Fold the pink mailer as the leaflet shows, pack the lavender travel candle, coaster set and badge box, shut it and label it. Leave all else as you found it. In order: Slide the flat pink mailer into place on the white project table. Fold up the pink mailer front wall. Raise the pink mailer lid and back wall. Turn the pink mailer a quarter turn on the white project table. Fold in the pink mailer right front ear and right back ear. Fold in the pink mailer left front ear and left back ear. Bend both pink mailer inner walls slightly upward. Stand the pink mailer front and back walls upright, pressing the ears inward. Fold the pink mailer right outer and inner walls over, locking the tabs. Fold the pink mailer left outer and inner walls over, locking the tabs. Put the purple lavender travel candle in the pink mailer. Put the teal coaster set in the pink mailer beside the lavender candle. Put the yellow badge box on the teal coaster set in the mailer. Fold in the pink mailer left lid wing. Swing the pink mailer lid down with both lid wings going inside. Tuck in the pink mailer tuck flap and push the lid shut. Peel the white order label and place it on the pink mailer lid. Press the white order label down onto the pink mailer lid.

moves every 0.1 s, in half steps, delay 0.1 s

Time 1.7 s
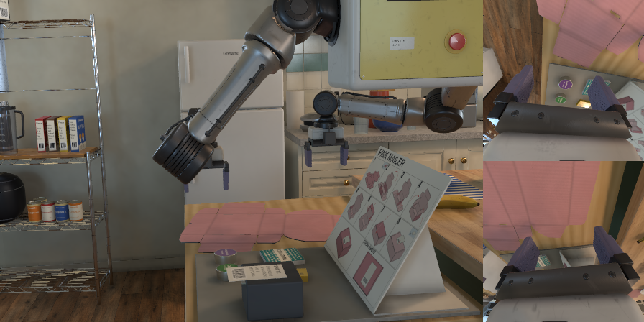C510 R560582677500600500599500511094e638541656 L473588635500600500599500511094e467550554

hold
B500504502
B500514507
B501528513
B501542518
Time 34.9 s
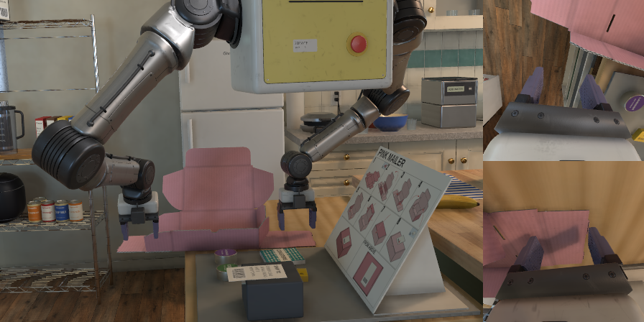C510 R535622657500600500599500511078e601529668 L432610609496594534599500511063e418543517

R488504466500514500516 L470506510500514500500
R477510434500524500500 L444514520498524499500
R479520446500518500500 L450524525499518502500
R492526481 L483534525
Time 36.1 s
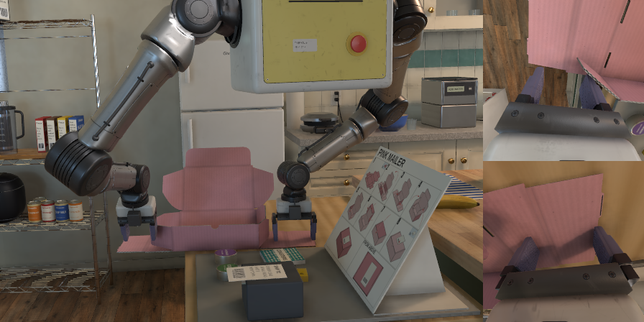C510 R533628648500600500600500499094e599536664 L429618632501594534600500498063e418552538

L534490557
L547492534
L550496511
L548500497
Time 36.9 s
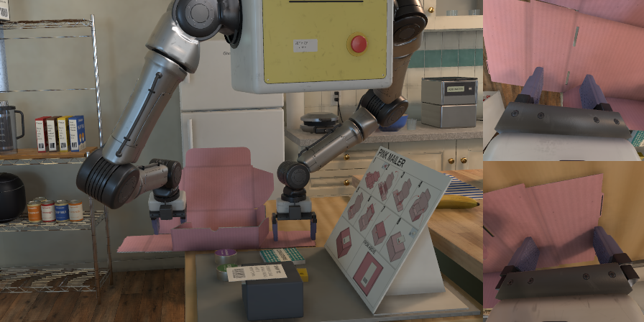C510 R533628648500600500600500499094e599536664 L448618642500594534600500499063e429561547

L471496511
L437492522
L401490514
L385492508498502496500
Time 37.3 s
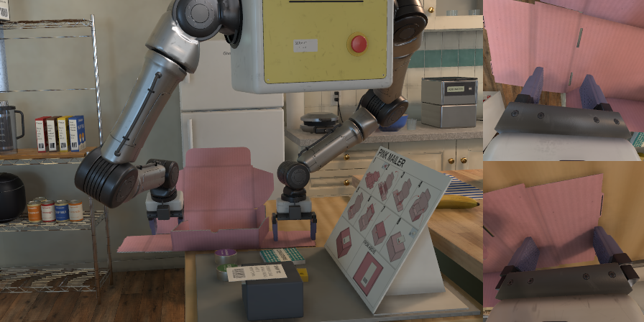C510 R533628648500600500600500499094e599536664 L443617643500594534600500499063e426560549

L415490548498504486500
L461486603499506479500
L489486633500508477500
L495490638501508478500
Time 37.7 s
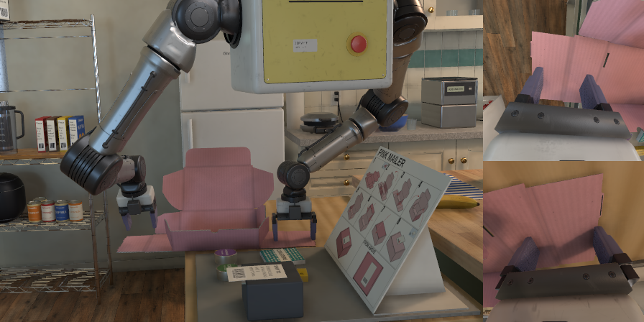C510 R533628648500600500600500499093e599536664 L426615655510594533599491496063e419555560

L498496637509508479500
L501504630516508482500
L508526585512504491500
L512542530
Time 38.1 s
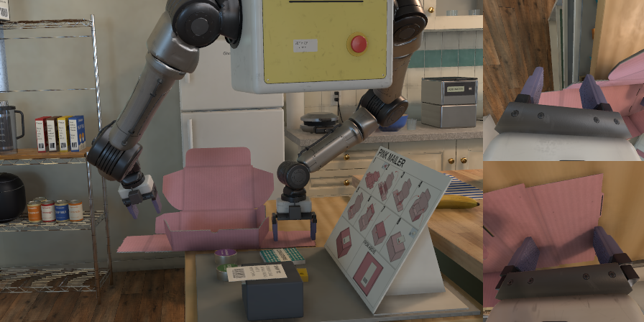C510 R533628648500600500600500499093e599536664 L426614684527589537596476488063e426553589

L506526466493500500500
L494498422484500501500
L493482404479500501500
R498512499 L507488399476500504500
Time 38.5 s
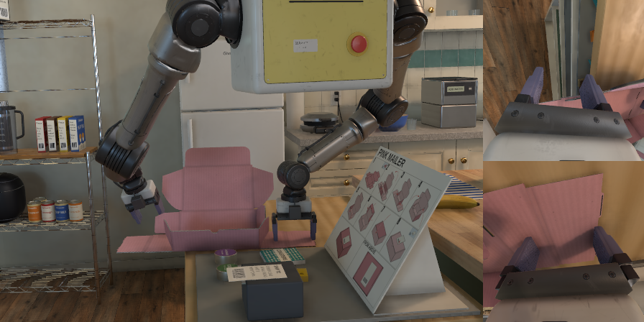C510 R532628648500600500600500499094e599536664 L427618682528590534596474489064e427554588

L530500402475496516500
L548508411478494529500
L556498434486494535500
L556486460494494534500
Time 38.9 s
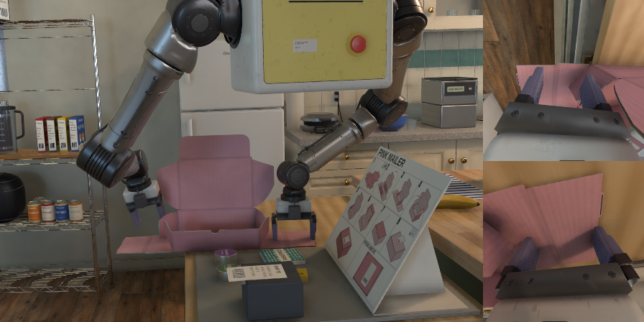C510 R532628648500600500600500500094e599536664 L432617662517597519599483496063e422555573

L557490481499498522500
L570512491497502510500
L561518506
L545516514
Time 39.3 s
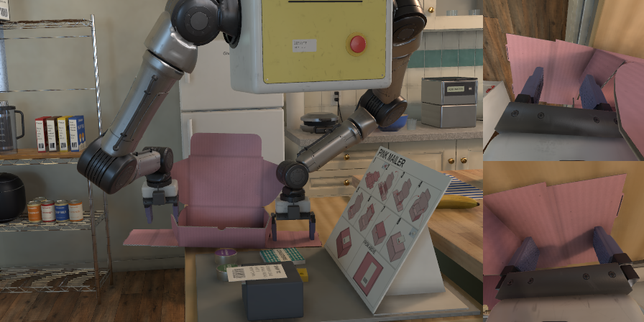C510 R532628648500600500600500499094e598536664 L443615657502598518600498500063e425558570

L524510511
L505508504
L473496489
R504508498e496500502 L439486481
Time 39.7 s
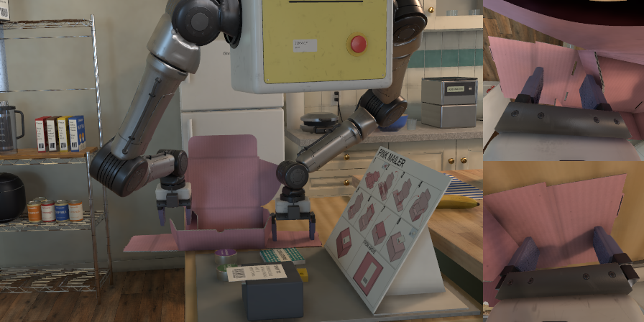C510 R532628648500600500600500499094e598537664 L449617659501599517600500499063e429560573

R502492497e502492507 L404492497
R502478497e507486510 L391500517
R502478501 L425502518
L473500509
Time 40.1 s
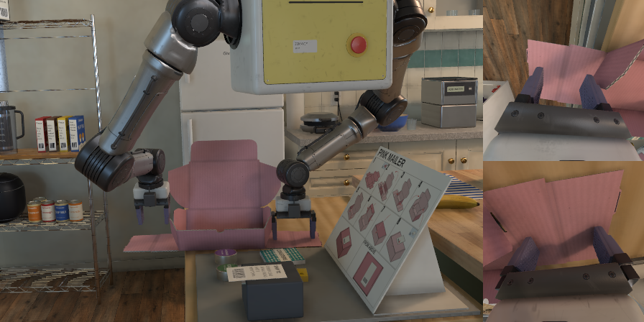C510 R532626647500600500600500499094e599535665 L431615659500599517600500499063e421556571

R502498497500500500500
hold
R499500502 L500500500
hold
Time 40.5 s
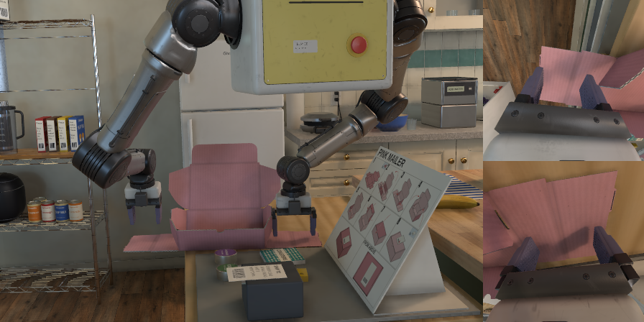C510 R532624647500600500600500499094e599534665 L427615660500599517600500499063e420555572

hold
L500500500
R500492500e500492500 L500492500e504494501
R500480500e500478500 L500480500e504480501
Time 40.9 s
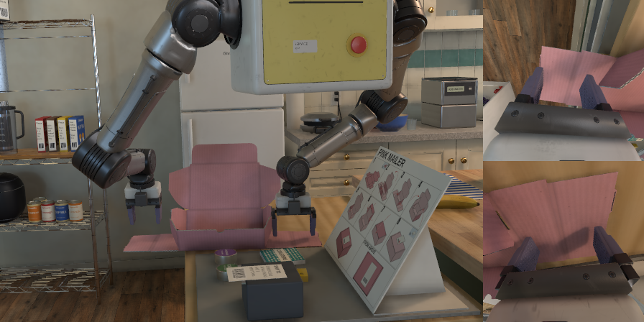C510 R532624647500600500600500499094e599534665 L427615660500599517600500499063e420555572

R502464501e500464500 L500466500e502464501
R502454501e502456501 L499454502e498456499
R500448500e503454502 L500446500e497456500
R500454500e502458501 L500454500e498458499
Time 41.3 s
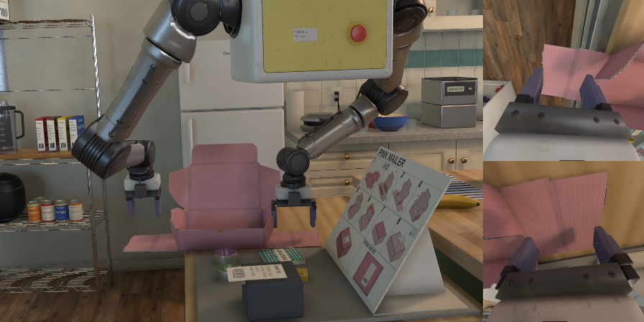C510 R532617647500600500600500499094e599527666 L427608660500599517600500499063e420548572

R500460500e500460500 L500462500e500460500
R500460500e500460500 L500460500e500460500
R500460500e500460500 L500460500e500460500
R500462500e500460500 L500462500e500460500
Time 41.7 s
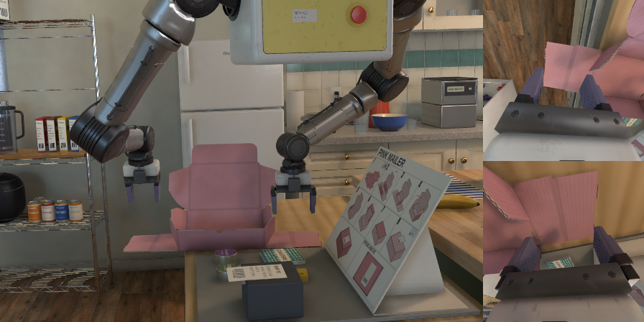C510 R532607647500600500600500499094e600518666 L427598660500599517600500499063e420539572

R500462500e498462499 L501462498e502460501
R500462500e498460499 L500462500e502460501
R500468500e497462498 L500468500e504462501
R500482500e495476496 L500482500e504472501
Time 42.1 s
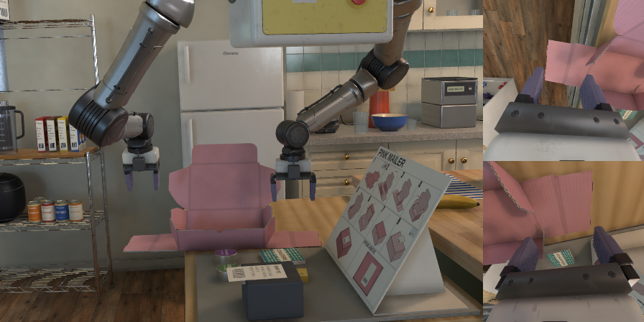C510 R532598647500600500600500499094e600509666 L427590660500599517600500499063e420530572

hold
hold
hold
hold
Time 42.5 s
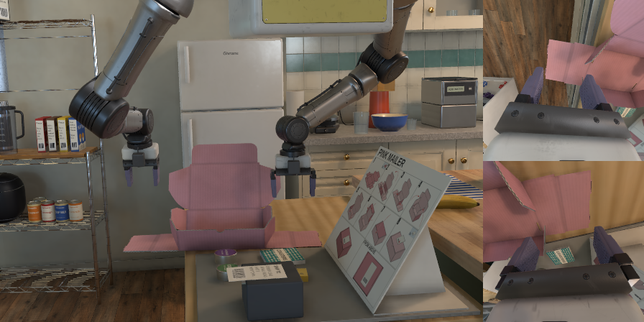C510 R532596647500600500600500499094e599506665 L427588660500599517600500499063e421527572

hold
R522520501500500500460 L487528490494500501460
R543540503500500500460 L472558481490500500460
R556550500500500500460 L468570476487500500460
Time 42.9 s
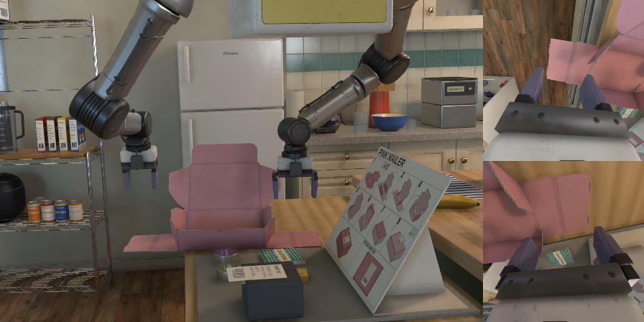C510 R535599648500600500600500499094e600507665 L425592659500599514600500499063e421527572

R552548502 L467568477489500501500
R549548502500502500460e524512486 L466566479489500501500
R549548502500502500460e518512486 L467566477489502501460
R546552503500500500460e516514482 L467566480490502500460
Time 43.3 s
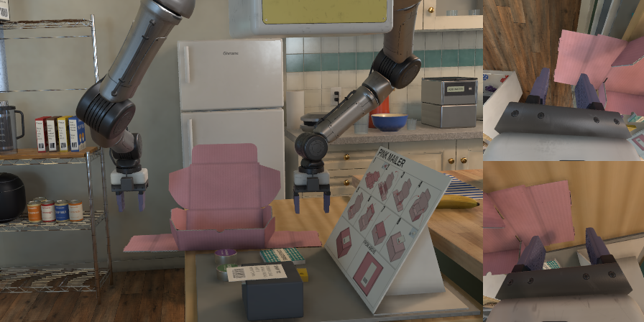C510 R546610648500600500600500498066e607510661 L418607654500600505600500498041e423528576

R542554502500500500460e512518481 L468568486493500500463
R536558500500500500460e503524480 L469570491494500501500
R528558499500500500460e496526479 L472566496
R516536499500500500465 L484542498
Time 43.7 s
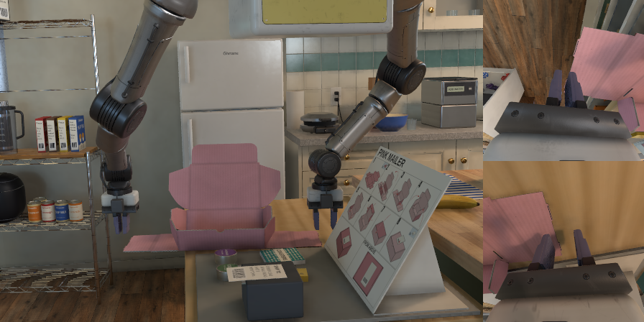C510 R555622648500600500600500498031e609514657 L411622651500600500600500498005e428529585

R504512501
hold
hold
R491508495500502500500 L504516501
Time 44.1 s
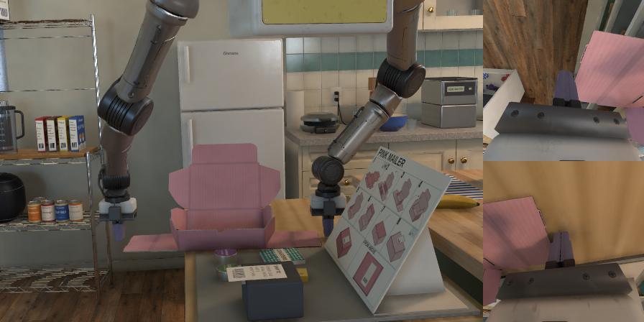C510 R556626648500600500600500498000e608516655 L410625651500600500600500498000e432528591

R482516491 L510532500
R478514493 L517524501
R481506505500498500500 L516510495500498500500
R487502540500488500500 L510502475500488500500
